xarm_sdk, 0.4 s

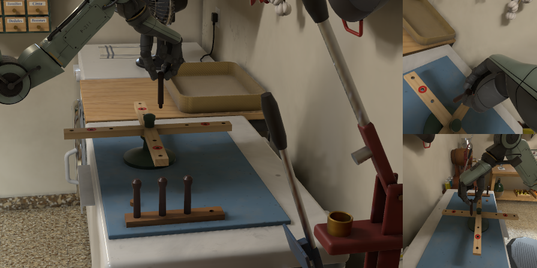R 622 306 234, 0 -1 -100, 86 52 0, 12, tips 20 40 148, 31 70 150, 8 71 149, -13 51 67. Base. Camera 758 -1337 681, -1 94 -35, 100 2 3
arm.set_servo_cartesian([621.9, 305.8, 233.8, 180.0, 0.4, 121.1])
arm.set_gripper_position(87)
arm.move_thumb(19.5, 39.8, 148.2)
arm.move_index(30.6, 70.2, 149.7)
arm.move_middle(7.5, 71.1, 149.5)
arm.move_ring(-13.4, 51.3, 67.2)
base.move(0.0, 0.0, 0.0)

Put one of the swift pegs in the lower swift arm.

arm.set_servo_cartesian([570.7, 381.3, 236.6, 180.0, 0.2, 121.2])
arm.set_gripper_position(0)
arm.move_thumb(20.4, 51.3, 144.8)
arm.move_index(29.6, 64.7, 148.0)
arm.move_middle(7.4, 66.2, 147.7)
arm.move_ring(-13.3, 50.9, 67.4)
base.move(-0.1, 0.0, 0.0)
